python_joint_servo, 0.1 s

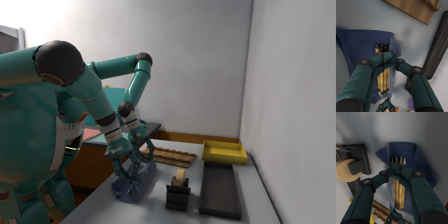R joints 103 48 -109 126 51 -66 -65, 423 -105 62, 44 -1 -90, -90 3 -44, 0, tips 0 -5 146, 12 6 147, -12 5 147. L joints 114 40 -121 122 -128 55 122, 434 80 61, 45 -2 -89, 89 -2 45, 0, tips 0 4 145, 12 -6 146, -12 -6 147. Torso joints 476. Base. Camera 640 -789 420, -15 98 -17, 99 15 5
right.servo_j([1.798, 0.832, -1.900, 2.193, 0.894, -1.152, -1.133])
right.gripper.move(0.000)
right.move_thumb(0.000, -0.005, 0.146)
right.move_index(0.012, 0.006, 0.147)
right.move_middle(-0.012, 0.005, 0.147)
left.servo_j([1.996, 0.689, -2.105, 2.129, -2.230, 0.952, 2.122])
left.gripper.move(0.000)
left.move_thumb(0.000, 0.004, 0.145)
left.move_index(0.012, -0.006, 0.146)
left.move_middle(-0.012, -0.006, 0.147)
torso.move(0.476)
base.move(0.000, 0.000, 0.000)

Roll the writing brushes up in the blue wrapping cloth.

right.servo_j([1.775, 0.805, -1.922, 2.232, 0.778, -1.221, -1.040])
right.move_thumb(0.000, 0.011, 0.137)
right.move_index(0.012, -0.007, 0.141)
right.move_middle(-0.012, -0.007, 0.141)
left.servo_j([1.959, 0.671, -2.106, 2.170, -2.355, 1.039, 2.224])
left.move_thumb(0.000, -0.010, 0.138)
left.move_index(0.012, 0.002, 0.142)
left.move_middle(-0.012, 0.005, 0.142)
torso.move(0.477)
